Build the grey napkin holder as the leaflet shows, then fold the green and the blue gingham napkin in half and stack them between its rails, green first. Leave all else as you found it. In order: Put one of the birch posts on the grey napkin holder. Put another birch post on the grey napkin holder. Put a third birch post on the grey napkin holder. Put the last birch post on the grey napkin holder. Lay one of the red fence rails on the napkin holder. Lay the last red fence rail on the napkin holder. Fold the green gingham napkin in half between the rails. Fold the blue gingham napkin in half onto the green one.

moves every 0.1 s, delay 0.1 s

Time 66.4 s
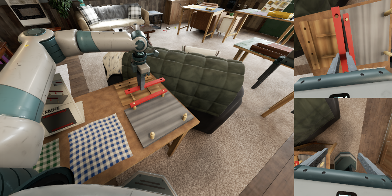C548 R628577322500600500543500410128e667535251 L497609372500600501545501411025e414537349 E509548

L530487440499498499500
L531487440
L531487440499498499500
L530487441
L529487443499499500500
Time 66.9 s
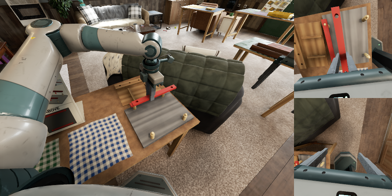C548 R628577322500600500543500410128e667535251 L510604346500600501548501412025e424531350 E509548

L524489452499499500500e535486502
L518491462
L510494478
hold
L500499497
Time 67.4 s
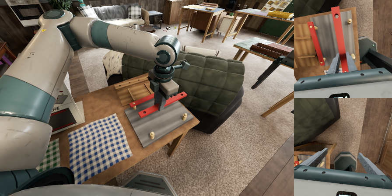C548 R628577322500600500543500410128e667535251 L519600330500600501549501413025e437526351 E509548

hold
hold
hold
hold
hold
hold
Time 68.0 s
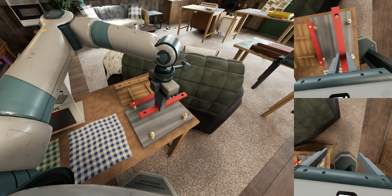C548 R628577322500600500543500410128e667535251 L519600330500600500549500413025e437526351 E509548

hold
L506508491
L513518482
L521531472
L524537468500499500500
L519540473
L512538482
